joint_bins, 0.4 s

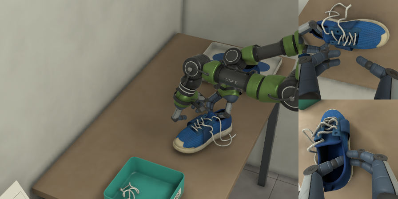R joints -11 9 57 56 -81 13, 486 15 54, 37 55 -75, 82 -57 -1, 1, tips 0 -11 128, 12 5 130, -12 9 132. L joints -10 7 81 -15 -74 -102, 532 115 119, -2 -41 -91, 46 80 -37, 34, tips 0 26 130, 12 -25 131, -12 -25 131. Torso joints 822. Base. Camera 23 1438 1213, 37 -72 -59, -89 -45 -1

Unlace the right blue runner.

128 128 129 128 128 128 0 128 128 128 128 128 128 128 128 128 124 143 112 130 107 118 68 128 128 128 128 128 128 128 128 128 128 128 128 128
